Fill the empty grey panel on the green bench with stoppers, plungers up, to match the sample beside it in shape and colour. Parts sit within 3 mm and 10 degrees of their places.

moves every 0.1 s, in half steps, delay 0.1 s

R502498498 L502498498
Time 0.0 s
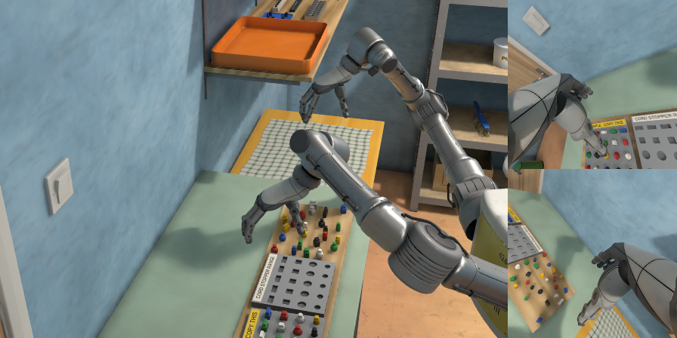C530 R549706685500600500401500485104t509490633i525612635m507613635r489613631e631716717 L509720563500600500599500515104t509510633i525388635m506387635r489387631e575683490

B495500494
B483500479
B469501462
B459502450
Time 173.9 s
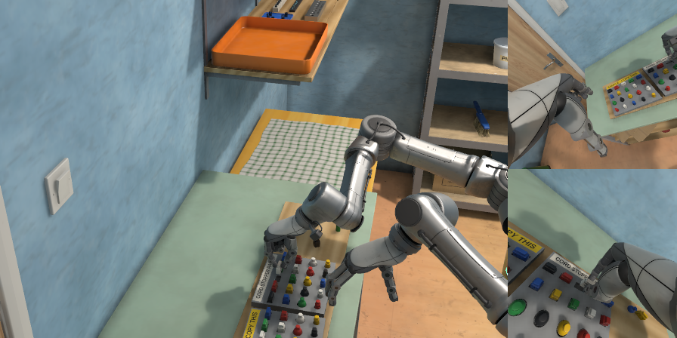C530 R514773597501600501403500525001t517538633i517562635m507549568r489547560e584715669 L553720510500600500600500498104t509510633i525388635m506387635r489387631e621692437

R502526500t500509497
Rt500509497
Rt500509497
R502498502t500509497
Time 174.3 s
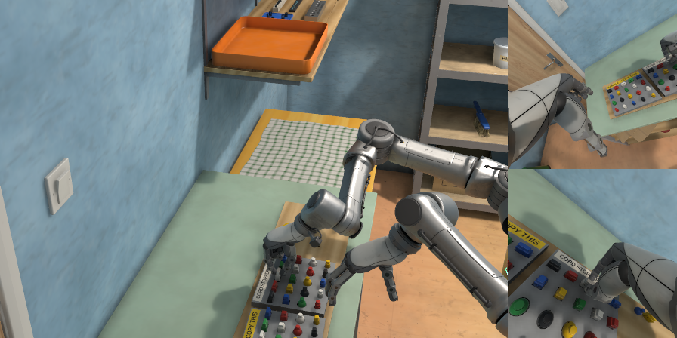C530 R514776597500600501403500524001t517538633i517562635m507549568r489547560e584718669 L553720510500600500600500498104t509510633i525388635m506387635r489387631e621692437

Rt500510497
Rt500510497
R501498504t500509497
R501498504t500509497
Rt500509497
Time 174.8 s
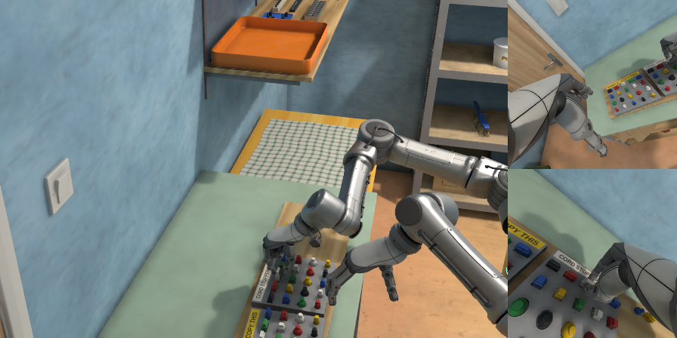C530 R514776597500600501403500524001t517538633i517562635m507549568r489547560e584718669 L553720510500600500600500498104t509510633i525388635m506387635r489387631e621692437

R502500502t500509497
Rt500509497
Rt500509497
R502498502498502500500t500509497
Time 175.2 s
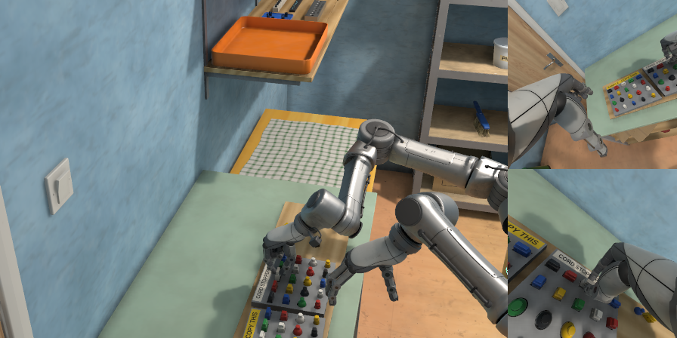C530 R514776598500600501403500524001t517538633i517562635m507549568r489547560e584718669 L553720510500600500600500498104t509510633i525388635m506387635r489387631e621692437

R502502502496504497500t500509497
R502506502497506495500t500509497
R502508502t500509497
R502510502t500509497
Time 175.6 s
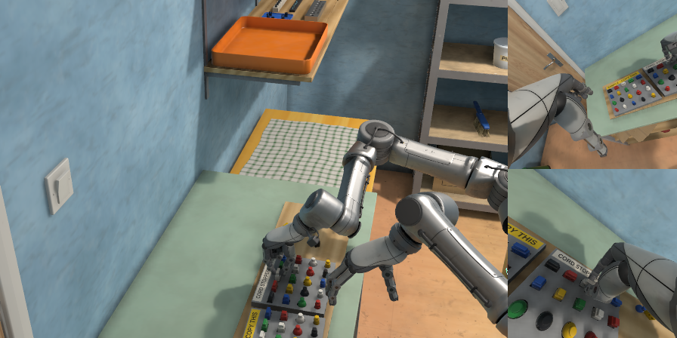C530 R514778598503600499404503527001t517538633i517562635m507549568r489547560e583719669 L553720510500600500600500498104t509510633i525388635m506387635r489387631e621692437

R502510502t500509497
R504506503t500509497
R502502500t500509498
R502500500t500509497
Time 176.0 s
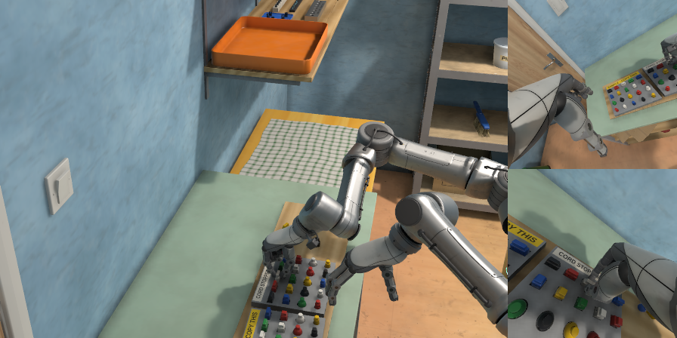C530 R514779598503600499404503527001t517538633i517562635m507549568r489547560e583720669 L553720510500600500600500498104t509510633i525388635m506387635r489387631e621692437

Rt500510497
Rt500509497
Rt500504499i501496499
Rt500499500i500501500
R502502502
Rt500499500
Rt500499500i500501500
Rt500498500i500502500
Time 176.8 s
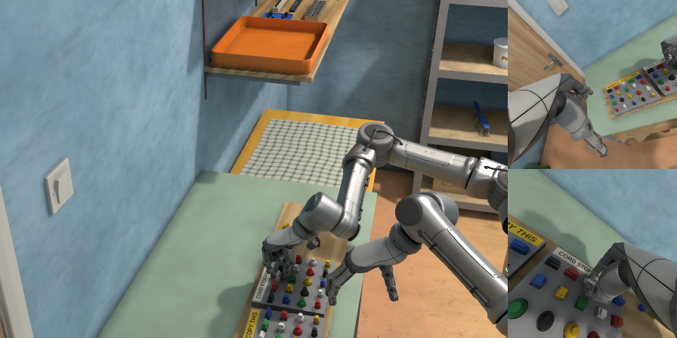C530 R514780598503600499404503527003t516536634i517563635m507549568r489547560e583720669 L553720510500600500600500498104t509510633i525388635m506387635r489387631e621692437

R500496502t499494500i499507500m500500502r500499502
R498494502t499492500i499512500m500501504r500498505
R498476502i499510500m500500505r500499506
R500456502i499504500m500498508r500499506
